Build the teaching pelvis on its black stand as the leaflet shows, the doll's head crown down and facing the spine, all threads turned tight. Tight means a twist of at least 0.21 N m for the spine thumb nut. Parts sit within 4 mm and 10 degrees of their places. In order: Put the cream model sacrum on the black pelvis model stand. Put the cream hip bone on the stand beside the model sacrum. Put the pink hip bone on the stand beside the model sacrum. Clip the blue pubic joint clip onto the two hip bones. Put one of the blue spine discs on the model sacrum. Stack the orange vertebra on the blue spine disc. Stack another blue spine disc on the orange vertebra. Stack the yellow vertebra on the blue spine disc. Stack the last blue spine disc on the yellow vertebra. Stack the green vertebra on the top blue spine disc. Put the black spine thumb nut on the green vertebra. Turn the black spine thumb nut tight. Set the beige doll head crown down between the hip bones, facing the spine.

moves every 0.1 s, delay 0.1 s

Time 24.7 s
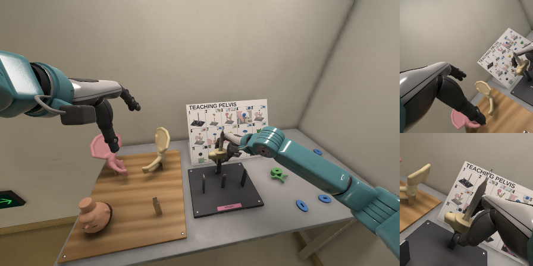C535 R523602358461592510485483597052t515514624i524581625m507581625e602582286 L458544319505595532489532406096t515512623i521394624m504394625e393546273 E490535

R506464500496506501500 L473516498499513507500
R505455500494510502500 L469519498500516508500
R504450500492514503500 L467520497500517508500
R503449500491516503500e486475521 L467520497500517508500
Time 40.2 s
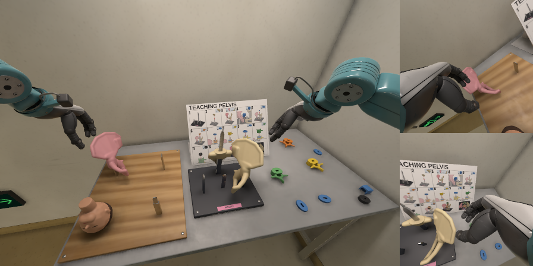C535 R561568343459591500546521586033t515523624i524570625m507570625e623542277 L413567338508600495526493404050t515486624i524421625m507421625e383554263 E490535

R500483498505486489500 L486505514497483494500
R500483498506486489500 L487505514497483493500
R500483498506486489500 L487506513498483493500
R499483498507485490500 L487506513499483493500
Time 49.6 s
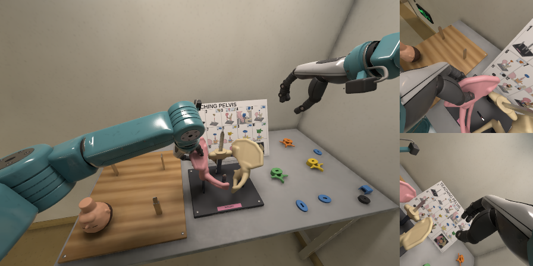C535 R563540340501594533466469589033t515523624i524570625m507570625e627537270 L499588341557573537582446481006t515464624i525443625m506442625e429552290 E490535

L500505500
L500510500t505478491i496513495
L500513500e499504500
L500513500
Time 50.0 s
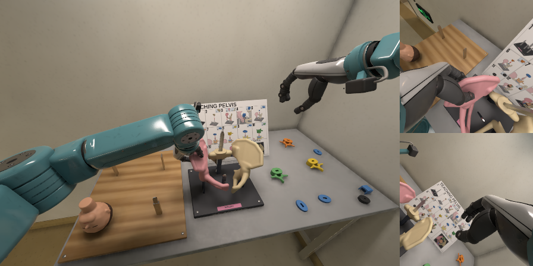C535 R563540340501594533466469589033t515523624i524570625m507570625e627537270 L499590342557573537582446481006t515464624i524443626m506442625e429554289 E490535

L500511499
L500508499
hold
L500501500
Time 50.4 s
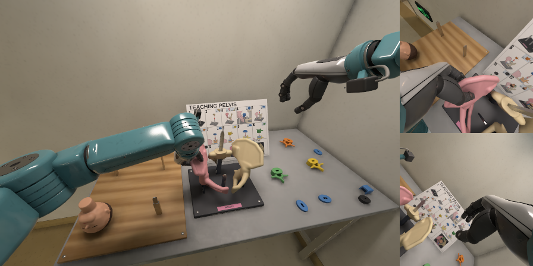C535 R563540339501594533466469589033t515523624i524570625m507570625e627537270 L499595341557573537582446481006t515464624i523443626m506442625e429555289 E490535

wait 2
Rt500497500i500504500m500503500 Lt504483494i499510496m500507497
Rt500492500i500509500m500509500 Lt501494498i500503499m500503499
Rt500488500i500513500m500512500 Lt500501500i500499500m500499500
Lt500501500i499499500
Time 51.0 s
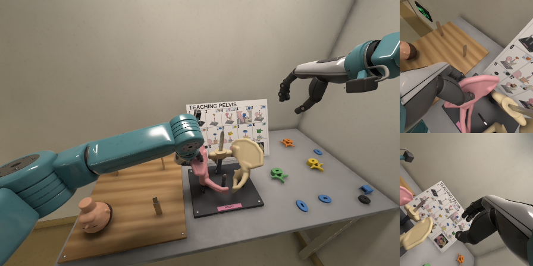C535 R563540339501594533466469589039t515520624i524574625m507574625e627537270 L499595341557573537582446481007t515464624i524443626m507442625e429556289 E490535

Lt500501500i499498500m500498500
Lt500502500i499498500m500497500
Lt500505500i500493500m500494500
Lt500510500i501489500m500489500
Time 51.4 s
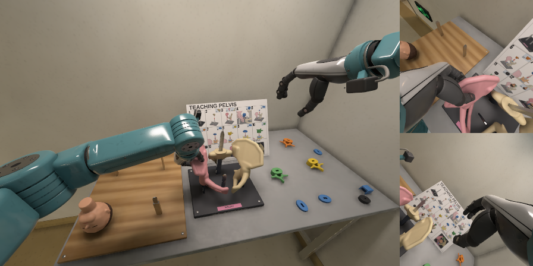C535 R563540339501594533466469589057t515511624i524583625m507583625e627537270 L499595341557573537582446481012t515467625i523441626m507440625e429556289 E490535

Lm500492501
hold
Lm500499500
hold
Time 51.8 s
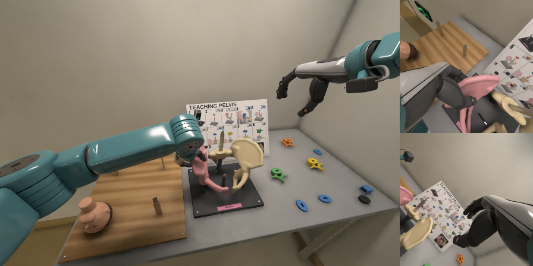C535 R563540339501594533466469589058t515511624i524583625m507583625e627537270 L499595341557573537582446481031t515476625i523430626m507430626e429556289 E490535

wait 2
R501501500 L499500499
R507505500499501499500 L495495494
R515511499 L490489489
R526519499498502498500 L485482484500502501500
R535526499498502498500 L483479481499505503500
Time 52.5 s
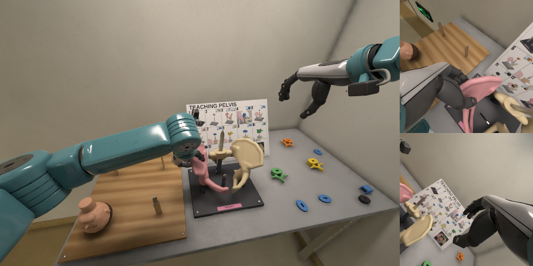C535 R565541339502595533466470589058t515511624i524583625m507583625e628538268 L498594340557573537582446481032t515477625i523430626m507430625e426555289 E490535

R541530500498502497500 L485483485497510505500
R543532499497503497500 L490490491496515507500
R544533499497503497500 L493495496496517508500
R544533499497503497500 L493498497497517508500e494489499
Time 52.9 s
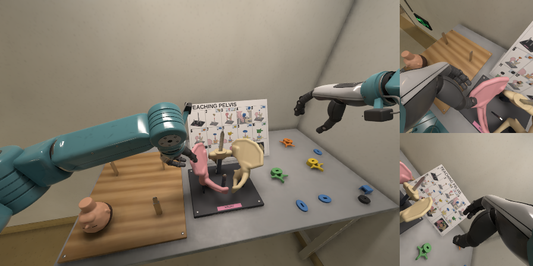C535 R582554339507595529468474591058t515511624i524583625m507583625e633542254 L491586332556578527582451471032t515477625i523430626m507430625e419551287 E490535

R544533499497503496500 L492500498498517508500e493490498
R544533500497503496500e504505476 L491501498498517509500
R544533500497503497500 L491503498499517509500
R545532499497503497500 L492503498500517509500
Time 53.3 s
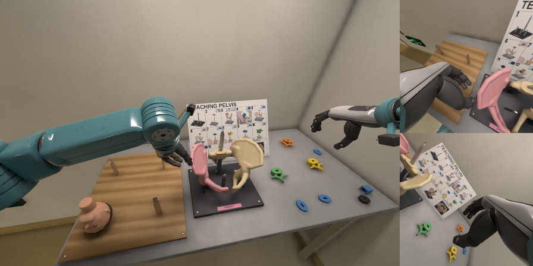C535 R602569338513596524471480594058t515511624i524583625m507583625e636543241 L487587331551585511578460452032t515477625i523430626m507430625e417547287 E490535

R544533499497503497500 L492503498500517508500
R544533499498503497500 L492503498500516508500
R544533499497503496500 L492503498501516509500
R544533499497503496500 L492503498502517509500
